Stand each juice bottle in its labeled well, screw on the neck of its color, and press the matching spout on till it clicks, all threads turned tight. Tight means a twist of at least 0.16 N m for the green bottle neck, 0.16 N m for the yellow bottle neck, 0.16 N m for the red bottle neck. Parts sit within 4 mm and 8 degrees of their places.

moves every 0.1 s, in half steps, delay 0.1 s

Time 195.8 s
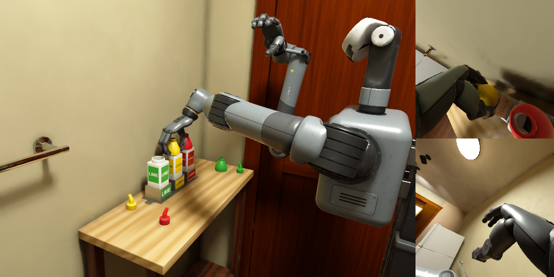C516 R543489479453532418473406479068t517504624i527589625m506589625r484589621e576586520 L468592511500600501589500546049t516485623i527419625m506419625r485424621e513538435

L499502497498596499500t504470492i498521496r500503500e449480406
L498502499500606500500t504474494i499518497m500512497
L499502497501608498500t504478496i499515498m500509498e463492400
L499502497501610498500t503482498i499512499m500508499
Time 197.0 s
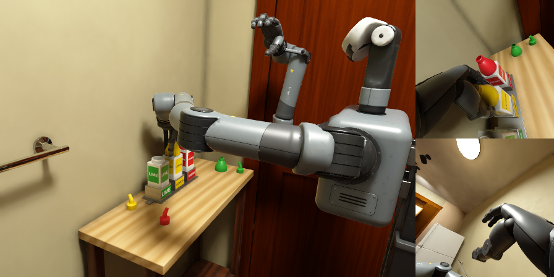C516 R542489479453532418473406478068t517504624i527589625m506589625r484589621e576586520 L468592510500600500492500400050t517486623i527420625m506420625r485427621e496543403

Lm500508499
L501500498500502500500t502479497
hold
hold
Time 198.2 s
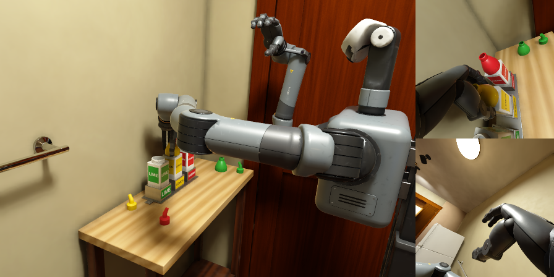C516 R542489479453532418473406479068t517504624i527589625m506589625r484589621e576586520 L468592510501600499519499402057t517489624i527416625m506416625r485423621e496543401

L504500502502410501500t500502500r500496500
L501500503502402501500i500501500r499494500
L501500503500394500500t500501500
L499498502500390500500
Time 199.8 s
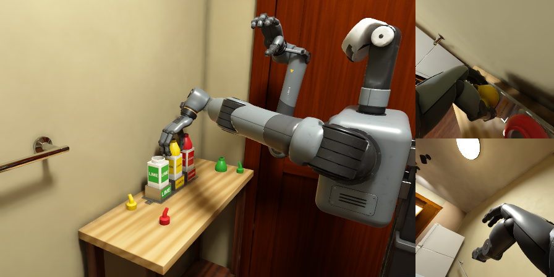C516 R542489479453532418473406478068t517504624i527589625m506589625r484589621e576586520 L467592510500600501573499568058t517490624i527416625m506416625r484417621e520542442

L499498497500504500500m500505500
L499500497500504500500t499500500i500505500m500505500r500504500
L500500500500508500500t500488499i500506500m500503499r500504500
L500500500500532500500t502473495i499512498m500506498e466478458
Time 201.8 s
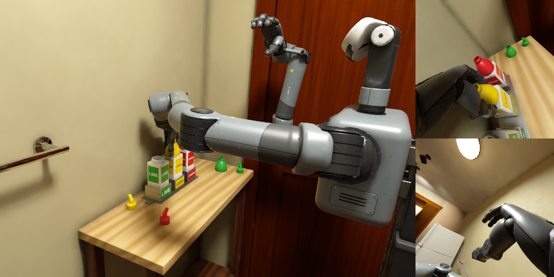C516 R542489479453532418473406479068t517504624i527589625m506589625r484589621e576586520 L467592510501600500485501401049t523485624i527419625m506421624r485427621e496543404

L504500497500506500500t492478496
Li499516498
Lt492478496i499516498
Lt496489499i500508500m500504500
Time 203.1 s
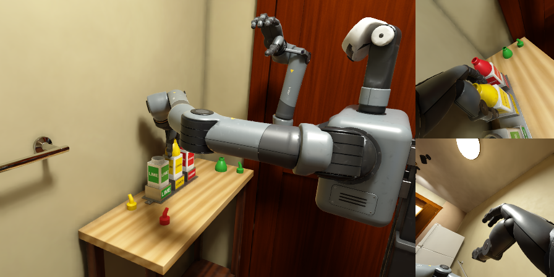C516 R542489479453532418473406479068t517504624i527589625m506589625r484589621e576586520 L468592510501600501481501402067t519495624i527411625m506411625r484413621e497544405

Li500501500
hold
L500484500t499500500e501484503
L500460500
L500438500
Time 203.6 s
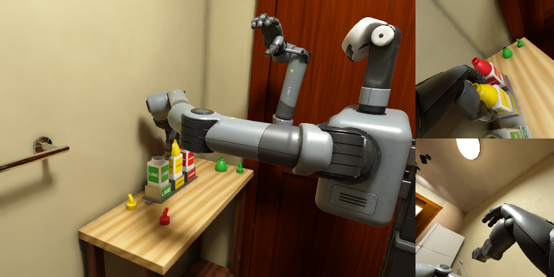C516 R542489479453532418473406479068t517504624i527589625m506589625r484589621e576586520 L468591510501600500481501402067t517495624i527412625m506411625r484412621e497543406

L500428500
L500434500
L502448501498500499500
L500464500
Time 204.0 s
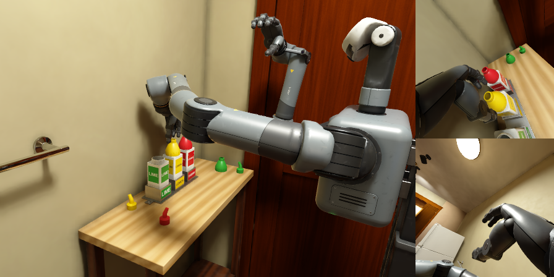C516 R542489479453532418473406479068t517504624i527589625m506589625r484589621e576586520 L467577510500600501481501402067t517495624i527412625m506411625r484412621e498538407

hold
L500498500
hold
hold
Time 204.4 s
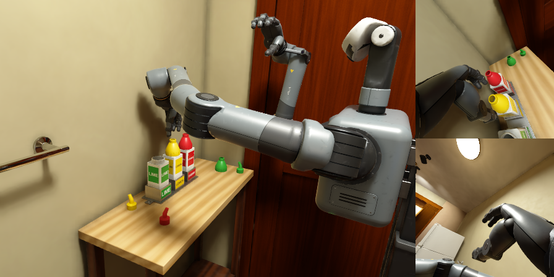C516 R542489479453532418473406479068t517504624i527589625m506589625r484589621e576586520 L467572510501600500481500402067t517495624i527412625m506411625r484412621e498536408

R499500497 L499500497 B500500499
R497500496500498500500 L497500494500498500500 B500500496
R497500496 L496500491 B500500492
R496500495500498500500 L494500490500498500500 B500500487
R497500494500498500500 L493498487500498500500 B500500484
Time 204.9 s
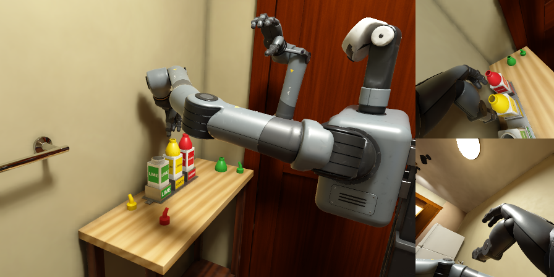C516 R543489479453532418473406479068t517504624i527589625m506589625r484589621e578586520 L468573510501600500481500402067t517495624i527412625m506411625r484412621e498536408

R493500492500496500500 L490498481500496500500 B500500481
R491498488500494500500 L485500473500494500500e496494470 B500500480
R486498483500494500500 L480500466500494500500e494492469 B500500479
R485500481500494500500 L477500462500494500500 B500500479
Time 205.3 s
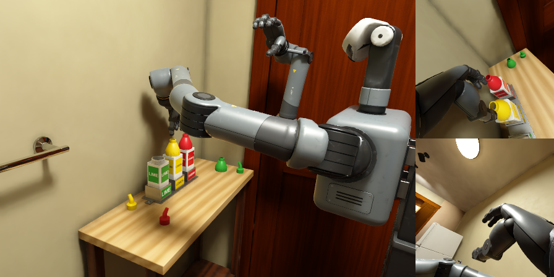C516 R544489481451532419473406479068t517504624i527589625m506589625r484589621e581586521 L470573514501600500479500402067t517495624i527412625m506411625r484412621e496535410

R485500481500492500500 L478500461500492500500 B500500480
R485500481499492502500 L477498462500492500500 B500500481
R485500481499494502500 L477498462500494500500 B500500484
R485500482500494500500 L481500464500494500500 B500500487
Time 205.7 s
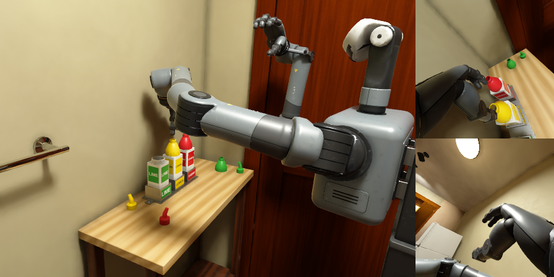C516 R544489481451532419473406480068t517504624i527589625m506589625r484589621e585585520 L471572515501600500478500402067t517495624i527412625m506411625r484412621e493535409

R488500484500494500500 L481500469500494500500 B500500491
R490500485500494500500 L485500473500494500500 B500500494
R492500489 L488500480
R495500493500498500500 L491500484500498500500
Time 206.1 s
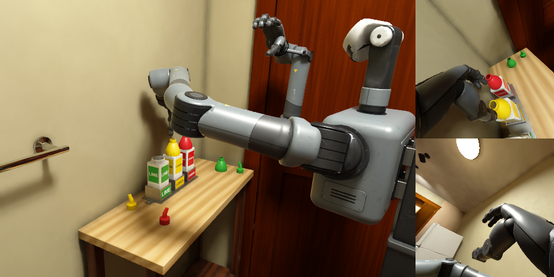C516 R543489480452532418473406479068t517504624i527589625m506589625r484589621e586585520 L469572513501600500479501402067t517495624i527412625m506411625r484412621e492535407

R496500495500498500500 L493500487500498500500
R497500496 L496500491500498500500
hold
hold
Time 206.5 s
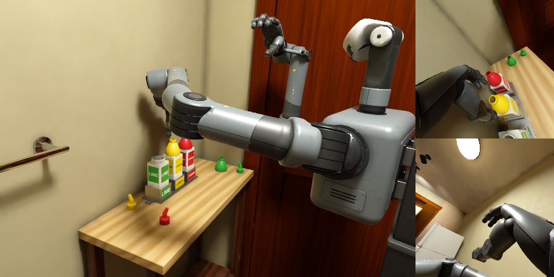C516 R542489479453532418474406479068t517504624i527589625m506589625r484589621e586585519 L468573510500600500481501402067t517495624i527412625m506411625r484412621e491535404

hold
L519498519500494500500t500501500i500499500r500499500
L540496540500486500500
L559492559500482500500
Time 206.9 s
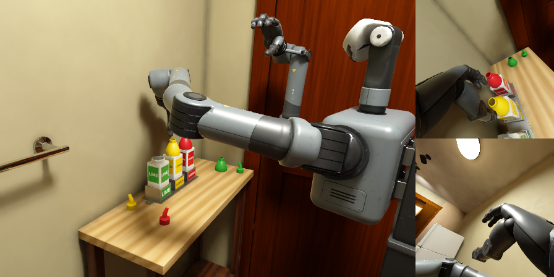C516 R542489479453532418473406479068t517504624i527589625m506589625r484589621e586585519 L472572514501600500486501401067t517495624i527411625m506411625r484412621e492535406

L569492570500478500500
L573492574500476500500e515474547
L573492574500476500500e520474552
L572492573502476501500
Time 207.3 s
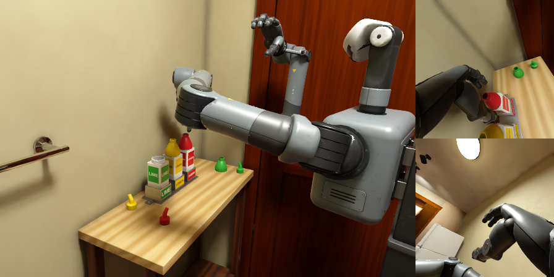C516 R542489479453532418474406479068t517504624i527589625m506589625r484589621e586585519 L485571527501600500501500400068t517495624i527411625m506411625r484411621e494532413

L573496572502476501500
L571504571500476500500
L572514573500476500500
L567530569502476501500e538498568
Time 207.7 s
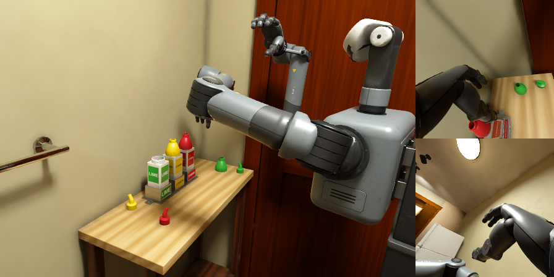C516 R542489479453532418474406479068t517504624i527589625m506589625r484589621e586585519 L503571545501600500521500402068t517495624i527411625m506411625r484411621e502529431

L561550563502476501500e540506565
L551566553500476500500e536522559
L542580544500476500500e533534552
L531592531502476501500e526536539
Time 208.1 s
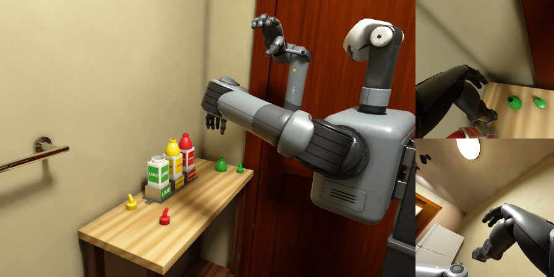C516 R543489479453532418474406479068t517504624i527589625m506589625r484589621e586585519 L514583556501600500536499407068t517495624i527411625m506411625r484411621e509531441

L521598520502478501500e521542532
L511590513501478498500e518544526
L508582507501480498500e515542519
L504566502502486501500e512528516
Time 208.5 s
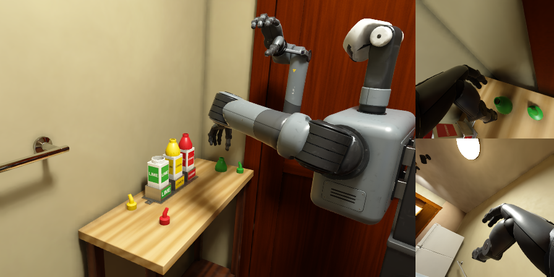C516 R542489479453532418474406479068t517504624i527589625m506589625r484589621e586585519 L518605560502600500553499415068t517495624i527411625m506411625r484411621e515542450

L502548501502492501500e507524508
L500526500500496500500e504516505
hold
hold
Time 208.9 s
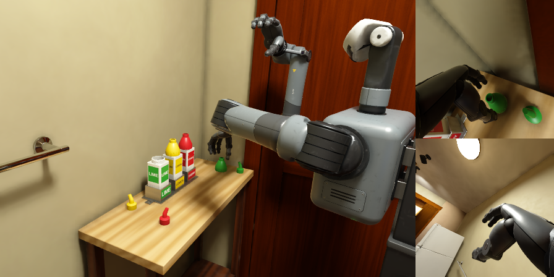C516 R542489479453532418474406479068t517504624i527589625m506589625r484589621e586585519 L518612560502600500557499418068t517495624i527411625m506411625r484411621e516545451

hold
L500520500
L500542500
L500554500501500503500
L498554499
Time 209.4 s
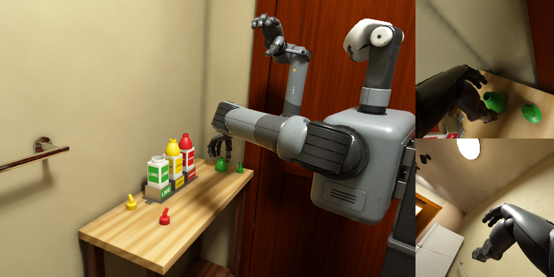C516 R543489479453532418474406479068t517504624i527589625m506589625r484589621e586585519 L519616560502600500557499418068t517495624i527411625m506411625r484411621e517548452

L500548500
L500536500
L501520498
Le501496503
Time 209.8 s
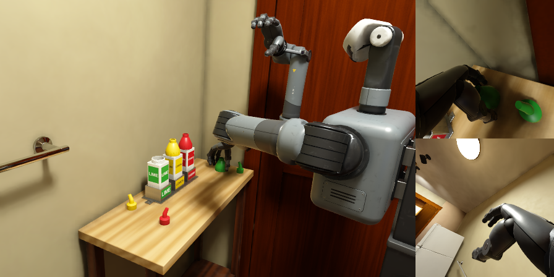C516 R542489479453532418474406479068t517504624i527589625m506589625r484589621e586585519 L518626560500600500557500418068t517495624i527411625m506411625r484411621e518554452

hold
L500498500
Lt500498500i500502500m500503500r500503500
L499500502499500497500t500493500i499507500m500508500r501508500
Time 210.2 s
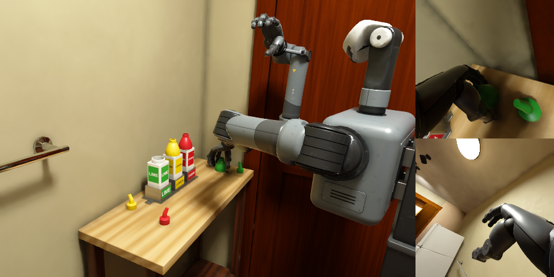C516 R542489479453532418474406479068t517504624i527589625m506589625r484589621e585585519 L518627560500600501557500418068t517495624i527411625m506411625r484411621e518553453

L501500503t500489500i499511500m500511500r501511500
Lt500490500i499509500m500505500r500505500
L500498500t500497500m500504500r500504500
Lt501495499r500505500
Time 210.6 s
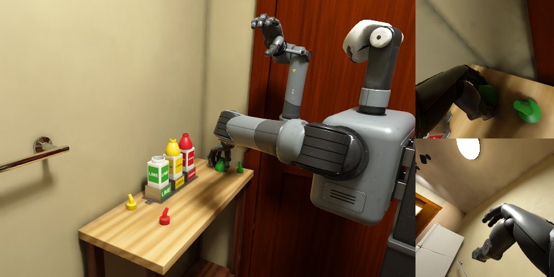C516 R542489479453532418474406479068t517504624i527589625m506589625r484589621e585585519 L519627560502600500557499418052t517488624i527420625m506420625r485421621e519554453

L500494500500498500500t502481497i499510498m500507498
L501474498500494500500t503467493i499517497m500510498
L500450496500488500500t503466492i499519496m500511497
L500428487500478500500i498520496m500513497r500501500
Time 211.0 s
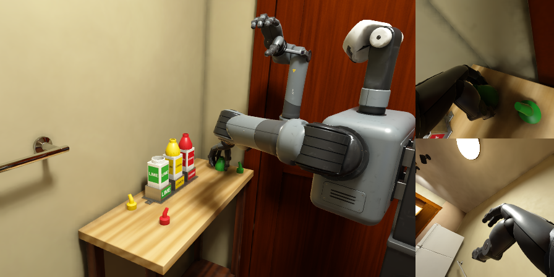C516 R542489479453532418474406479068t517504624i527589625m506589625r484589621e585585519 L519625560502600500558499419049t517486623i526421625m506421625r485425621e518552453

L501420478500468500500t503472494i499518497m500512497r500503500e492450493
L500418463500464500500t503476496i499515498m500511498e485446485
L499426452498464499500t503480497i499513498m500509498e482448479
L494434440498464499500t502484498i499511499m500508499e479448472
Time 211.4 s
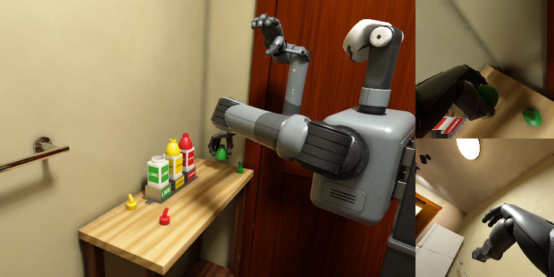C516 R543489479453532418474406479068t517504624i527589625m506589625r484589621e586585519 L518609556502600501574500433049t516486624i526421625m506421625r485428621e515542451

L492442432497464501500t502487499i499509499m500507499e477456467
L486450426499462502500t501488499i499508499e474464463
L480456423500462500500e474468461
L474464422498464499500e474470456
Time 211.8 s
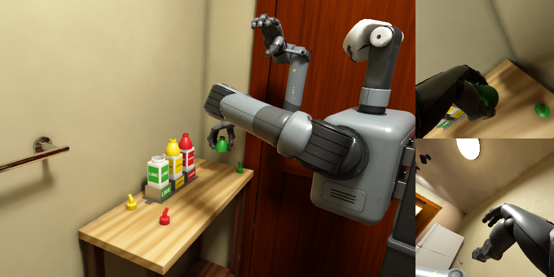C516 R542489479453532418474406479068t517504624i527589625m506589625r484589621e586585519 L516594539501600502591500459050t516487624i526421625m506421625r485428621e508531441

L468470421498464499500t502485498e476476457
L460474423498464499500t502484498i499508499e477478455
L453478424497462501500
L446482427497462501500t501483498i499509499
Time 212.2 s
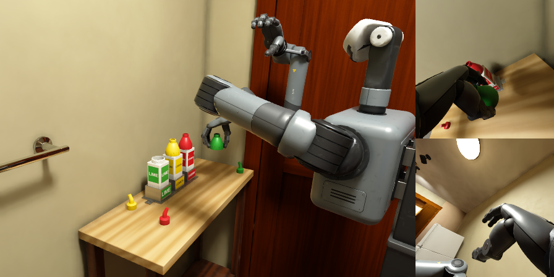C516 R542489479453532418474406479068t517504624i527589625m506589625r484589621e586585519 L509589525501600502598499481049t517487624i526421625m506421625r485428621e504527433

L443486430498464499500m500507499
L437486436498464499500
L434486441498462499500t502483498m500507498e488492464
L429486446498462499500t502484498e490490467
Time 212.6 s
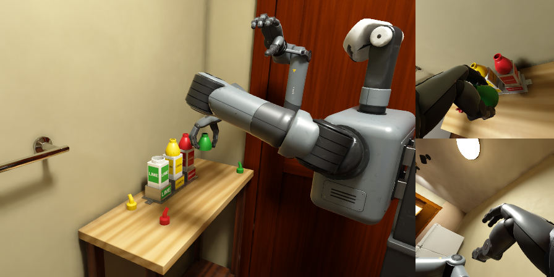C516 R542489479453532418474406479068t517504624i527589625m506589625r484589621e586585519 L496585510501600501600499509049t516487624i526421625m506421625r485428621e499526424

L428486449498464499500e492494473
L424488452499464502500
L424490456499464502500t502483498i499510499
L420492459500464500500
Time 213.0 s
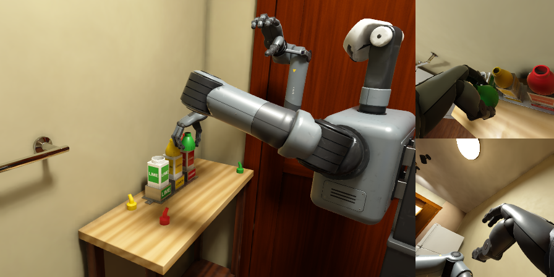C516 R543489479453532418474406479068t517504624i527589625m506589625r484589621e586585519 L480582499501600501593499536049t516487624i526421625m506421625r485428621e497524417

L420496463500464500500
L426504469500466500500
L438514475500472500500e500510509
L459524484499480502500
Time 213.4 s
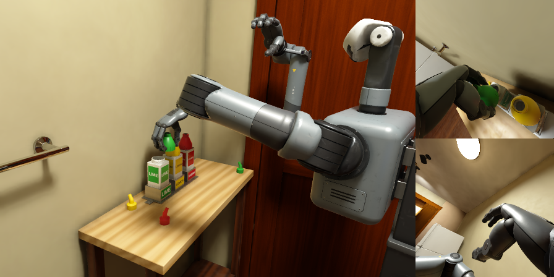C516 R542489479453532418474406479068t517504624i527589625m506589625r484589621e586585519 L463582491501600502580498560049t517487624i526421625m506421625r485428621e496527416

L481530492499488502500
L496524498
L500512500
hold
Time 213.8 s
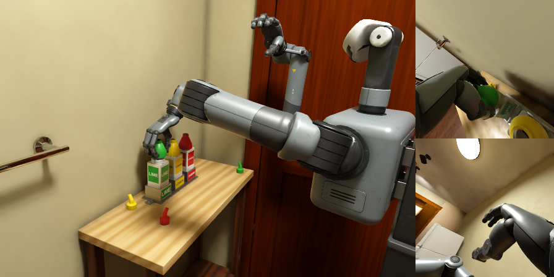C516 R542489479453532418474406479068t517504624i527589625m506589625r484589621e586585519 L457587489501600501573499568049t517487624i526421625m506421625r485428621e496530417

hold
hold
L500502500
L501504498
L501506498
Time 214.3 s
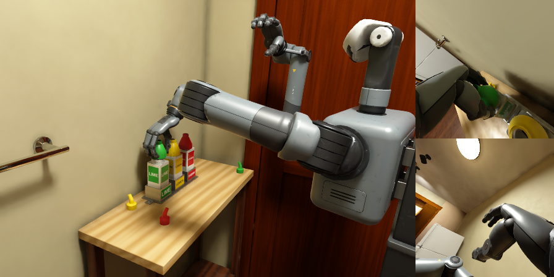C516 R542489479453532418474406479068t517504624i527589625m506589625r484589621e586585519 L457588489500600501574499568049t517487624i526421625m506421625r485428621e495530417

L500506500
L500508500
L500508500
L501506498
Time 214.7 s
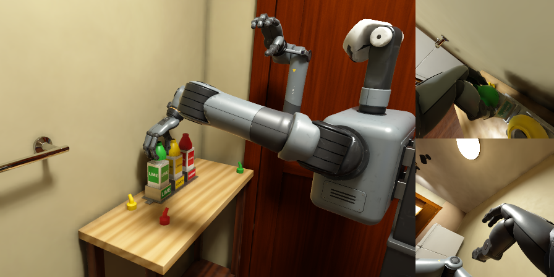C516 R542489479453532418474406479068t517504624i527589625m506589625r484589621e586585519 L457589489500600501574499568049t517487624i526421625m506421625r485428621e495530417

L501506498
hold
hold
hold
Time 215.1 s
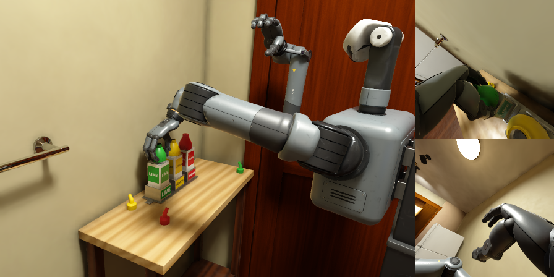C516 R542489479453532418474406479068t517504624i527589625m506589625r484589621e586585519 L457590489500600501574499568049t517487624i526421625m506421625r485428621e495531417

L500502500
L500506500
L500506500
L500504500500506500500
L498504499501540498500
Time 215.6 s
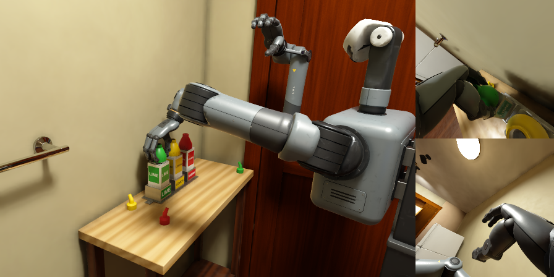C516 R543489479453532418474406479068t517504624i527589625m506589625r484589621e586585519 L457591489500600501574499567049t517487624i526421625m506421624r485428621e495531417

L498502499501576498500e487484432
L500502500500592500500
L501502498500596500500
L502502501501596498500e497496414
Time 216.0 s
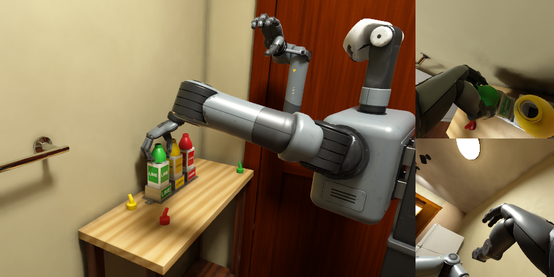C516 R543489479453532418474406479068t517504624i527589625m506589625r484589621e586585519 L457591489501600501596499528049t517487624i526421625m506421624r485428621e493529406

L502502501501596498500t500482498m500507499
L503502499500596500500
L501502498500594500500
L501502498501594498500e508498452
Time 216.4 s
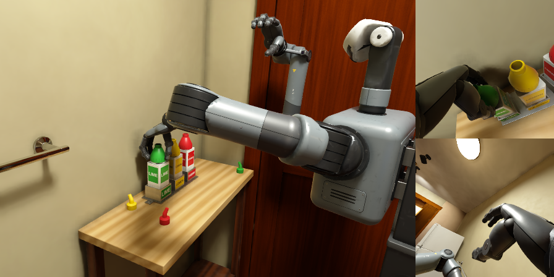C516 R542489479453532418474406479068t517504624i527589625m506589625r484589621e586585519 L458591489501600500591499458049t517487624i526421625m506421625r485428621e492529389

L501502498501592498500t501484498
L501502498501588498500
L501502498500582500500
L500502500500582500500t501485498i500509499m500507499e491526513
